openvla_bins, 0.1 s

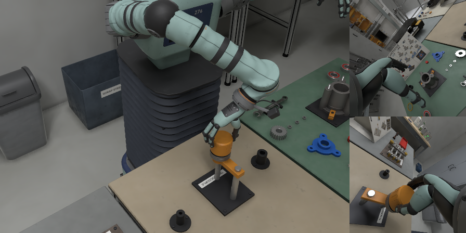R 128 64 1052, -1 75 66, -96 18 -22, 50, tips 13 9 104, 18 71 106, 4 72 105. L 513 -353 1288, -1 75 66, -53 -56 64, 81, tips 13 10 103, 18 -89 104, 3 -90 105. Base. Camera 925, 1 -75 -66

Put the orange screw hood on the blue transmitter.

128 128 128 127 159 153 112 128 128 128 128 128 128 128 128 128 128 128 128 128 128 128 255 128 128 128 128 128 128 128 128 128 128 128 128
